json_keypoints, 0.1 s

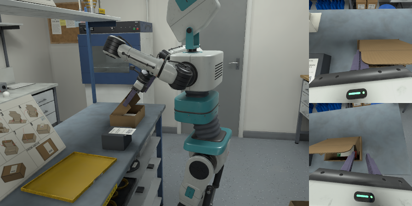R 442 -148 1051, 50 23 -84, 11 -97 -20, 44. L 435 84 1020, 59 13 -80, 33 -94 9, 2. Base. Camera -331 1261 1400, 43 -86 -26, -90 -44 -3
{"right": {"points": [382.8, -175.5, 1151.0, 438.7, -116.7, 1057.0, 445.9, -178.8, 1044.2]}, "left": {"points": [364.0, 68.0, 1116.2, 438.2, 73.3, 1021.4, 430.9, 94.0, 1019.4]}, "base": [0.0, 0.0, 0.000]}

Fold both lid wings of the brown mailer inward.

{"right": {"points": [402.8, -205.6, 1144.2, 444.8, -130.0, 1055.0, 444.5, -188.0, 1028.5]}, "left": {"points": [364.2, 68.4, 1115.8, 438.0, 73.1, 1020.6, 430.5, 94.2, 1018.5]}}
